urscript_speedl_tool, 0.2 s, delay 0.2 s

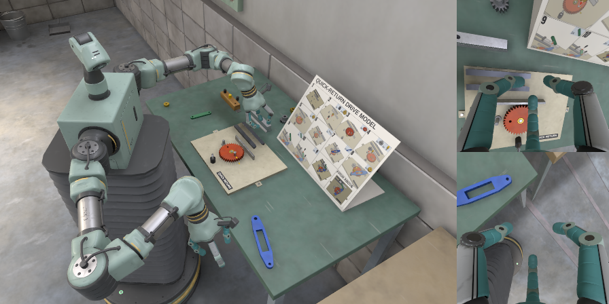R -42 922 531, 29 94 -16, -64 7 -77, 75, tips 0 -46 147, 39 23 146, -39 22 146. L 130 937 1138, 35 93 -2, 86 -33 -37, 36, tips 0 29 146, 21 -12 146, -22 -12 146. Base. Camera 1057, -1 70 72, 100 1 0

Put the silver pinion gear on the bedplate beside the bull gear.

speedl(in_tool([0.000, -0.002, -0.001, 0.00, 0.00, 0.00]), a=5) # right
rq_move(120) # right
set_thumb([0.000, 0.000, 0.000]) # right
set_index([0.000, 0.000, 0.000]) # right
set_middle([0.000, 0.000, 0.000]) # right
speedl(in_tool([0.233, 0.029, 0.041, 0.23, 0.06, -0.19]), a=5) # left
rq_move(187) # left
set_thumb([0.000, 0.025, 0.009]) # left
set_index([0.044, -0.025, 0.017]) # left
set_middle([-0.040, -0.024, 0.017]) # left
set_base([0.000, 0.000, 0.00])
